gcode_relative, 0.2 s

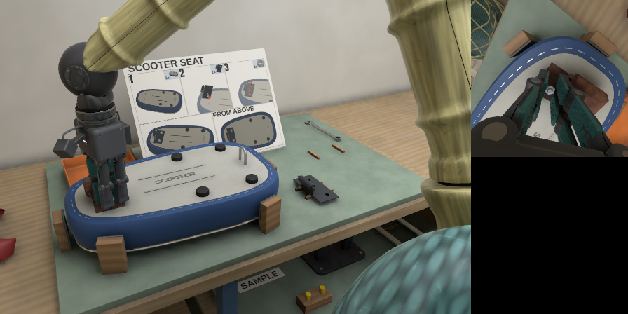R 664 -78 133, 0 1 -100, 99 -10 0, 15. Camera 113 211 521, 57 -67 -47, -76 -65 0

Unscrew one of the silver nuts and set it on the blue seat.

G91 G1 X-0.2 Y0.5 Z0.5 A0.0 B0.0 C-0.2 S0.2
